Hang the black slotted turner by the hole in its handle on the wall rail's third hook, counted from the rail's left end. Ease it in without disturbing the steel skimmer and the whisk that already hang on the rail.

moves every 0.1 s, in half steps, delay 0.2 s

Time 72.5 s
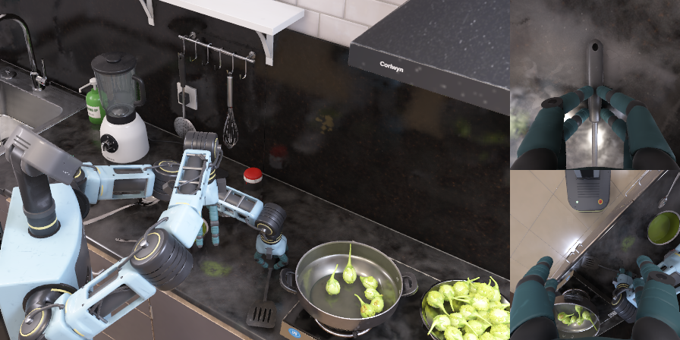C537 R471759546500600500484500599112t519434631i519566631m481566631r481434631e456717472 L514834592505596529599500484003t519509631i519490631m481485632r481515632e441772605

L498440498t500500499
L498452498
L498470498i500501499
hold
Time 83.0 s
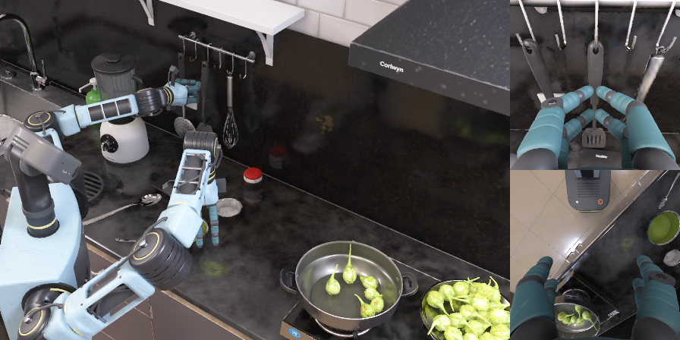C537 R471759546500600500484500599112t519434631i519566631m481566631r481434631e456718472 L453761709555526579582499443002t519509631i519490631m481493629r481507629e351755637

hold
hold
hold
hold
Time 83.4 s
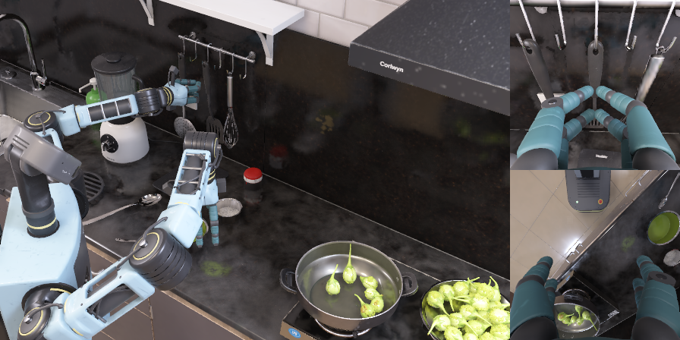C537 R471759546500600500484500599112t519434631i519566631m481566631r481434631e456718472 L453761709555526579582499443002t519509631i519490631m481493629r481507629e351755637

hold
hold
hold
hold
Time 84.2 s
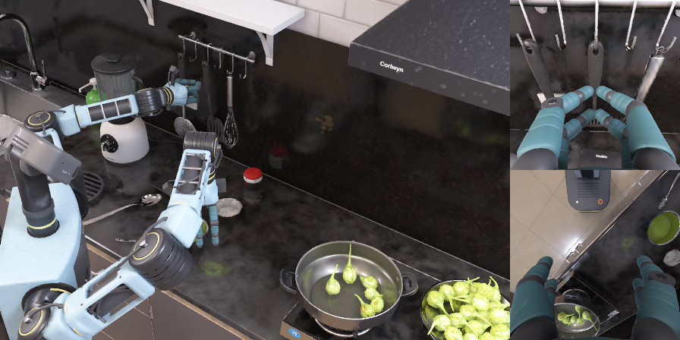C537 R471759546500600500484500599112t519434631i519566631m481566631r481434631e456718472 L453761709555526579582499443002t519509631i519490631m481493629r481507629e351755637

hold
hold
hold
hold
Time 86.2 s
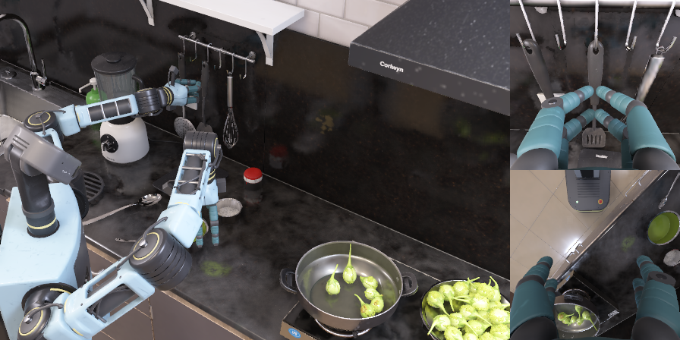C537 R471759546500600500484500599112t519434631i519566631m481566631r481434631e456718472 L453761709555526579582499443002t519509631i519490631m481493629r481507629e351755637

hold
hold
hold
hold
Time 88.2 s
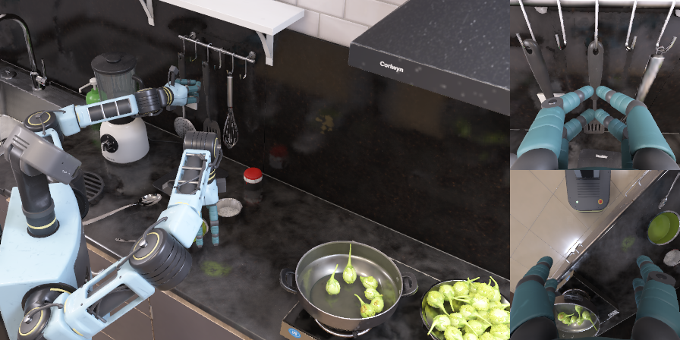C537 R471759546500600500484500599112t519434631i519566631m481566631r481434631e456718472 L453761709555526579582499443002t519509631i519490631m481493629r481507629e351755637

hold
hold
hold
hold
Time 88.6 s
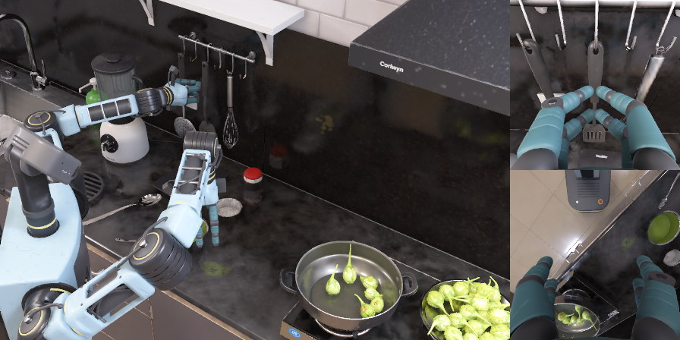C537 R471759546500600500484500599112t519434631i519566631m481566631r481434631e456718472 L453761709555526579582499443002t519509631i519490631m481493629r481507629e351755637

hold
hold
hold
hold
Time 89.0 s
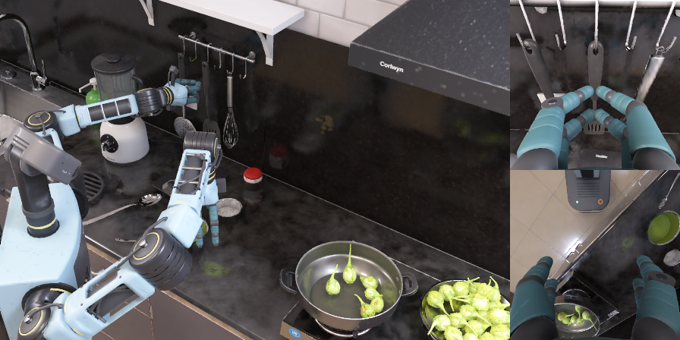C537 R471759546500600500484500599112t519434631i519566631m481566631r481434631e456718472 L453761709555526579582499443002t519509631i519490631m481493629r481507629e351755637

L495498495t500509500i500492500m500489502r500511502
L492498489t500521500i500480500m500477502r500523502
L487496480t500520500i500480500m500477502r500523502
L478494470t500514500
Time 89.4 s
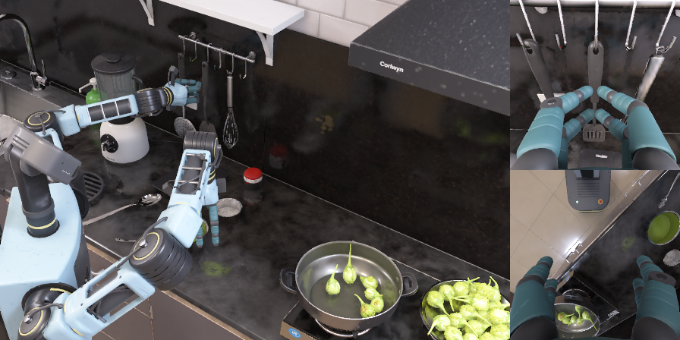C537 R471759546500600500484500599112t519434631i519566631m481566631r481434631e456718472 L452761708555526579582499443017t519517631i519484632m481485630r481515630e351755637

L468490455
L458484441e455506475
L449478425e445508465
L440472414e440506458
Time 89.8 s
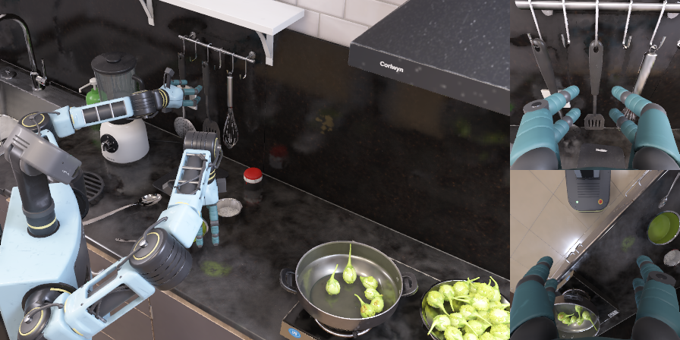C537 R471759546500600500484500599112t519434631i519566631m481566631r481434631e456718472 L448760702555526579582499443045t519531631i519470632m481470631r481530631e346755634

L439470410e439506452
L440470414
L450476428
L463482448
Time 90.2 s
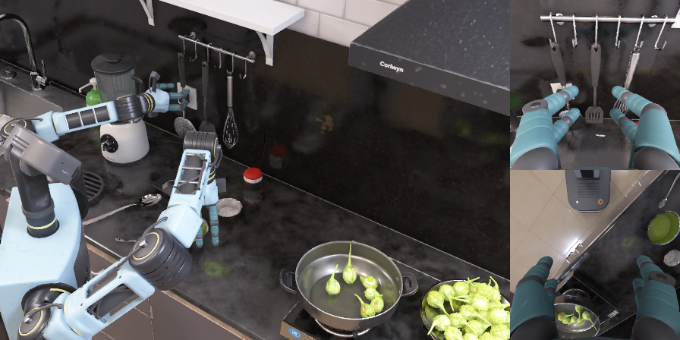C537 R471759546500600500484500599112t519434631i519566631m481566631r481434631e456718472 L439755689555526579582499443045t519531631i519469632m481469631r481531631e335756627

L479488468
hold
hold
hold
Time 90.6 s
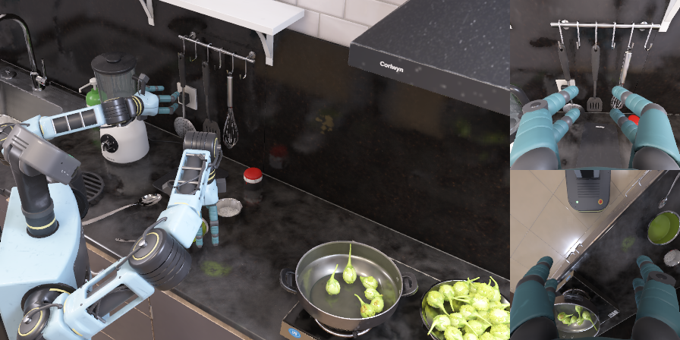C537 R471759546500600500484500599112t519434631i519566631m481566631r481434631e456718472 L434753682555526579582499443045t519531631i519469632m481469631r481531631e331756622

hold
hold
hold
hold
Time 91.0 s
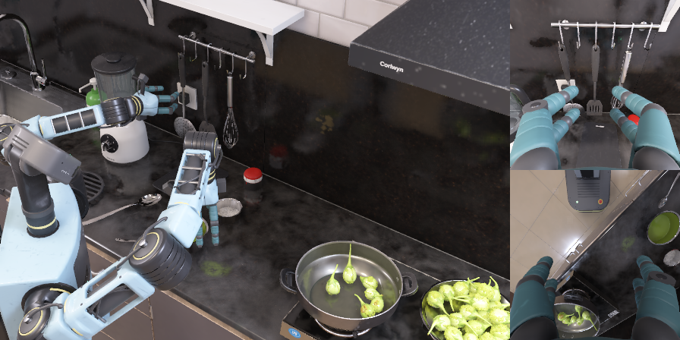C537 R471759546500600500484500599112t519434631i519566631m481566631r481434631e456718472 L434753682555526579582499443045t519531631i519469632m481469631r481531631e331756622

hold
hold
hold
hold
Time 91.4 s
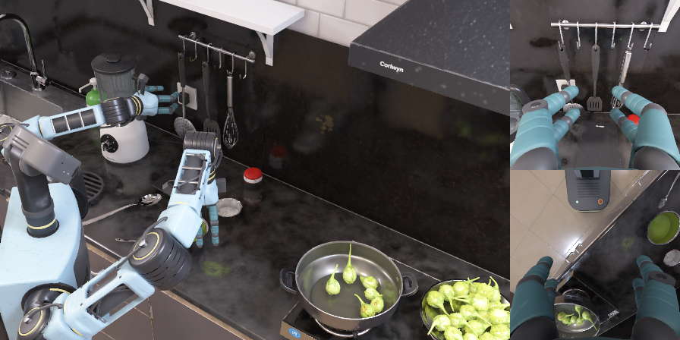C537 R471759546500600500484500599112t519434631i519566631m481566631r481434631e456718472 L434753682555526579582499443045t519531631i519469632m481469631r481531631e331756622

hold
hold
hold
hold
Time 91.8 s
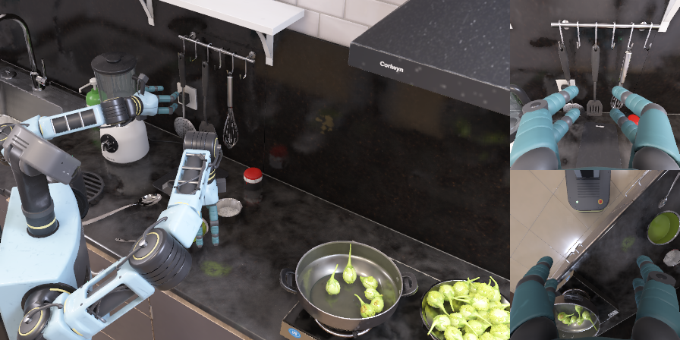C537 R471759546500600500484500599112t519434631i519566631m481566631r481434631e456718472 L434753682555526579582499443045t519531631i519469632m481469631r481531631e331756622

hold
hold
hold
hold
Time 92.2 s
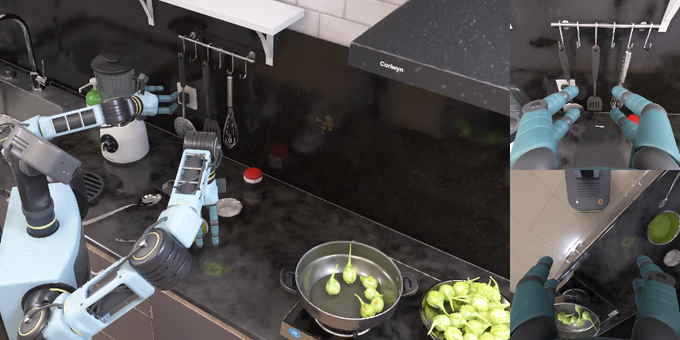C537 R471759546500600500484500599112t519434631i519566631m481566631r481434631e456718472 L434753682555526579582499443045t519531631i519469632m481469631r481531631e331756622

hold
hold
hold
hold
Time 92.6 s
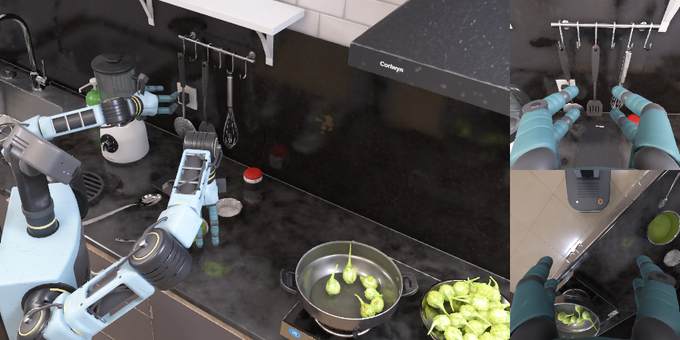C537 R471759546500600500484500599112t519434631i519566631m481566631r481434631e456718472 L434753682555526579582499443045t519531631i519469632m481469631r481531631e331756622

hold
hold
hold
hold
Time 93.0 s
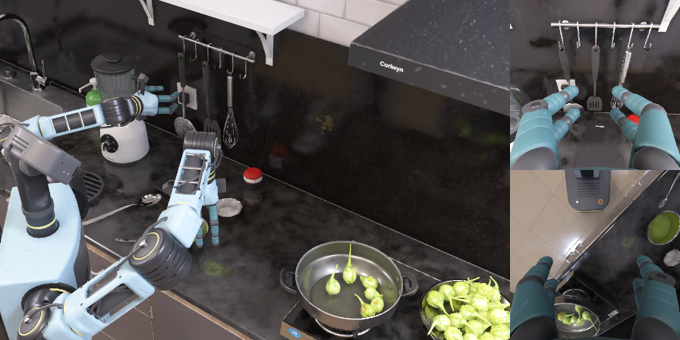C537 R471759546500600500484500599112t519434631i519566631m481566631r481434631e456718472 L434753682555526579582499443045t519531631i519469632m481469631r481531631e331756622

hold
hold
hold
hold
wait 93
done
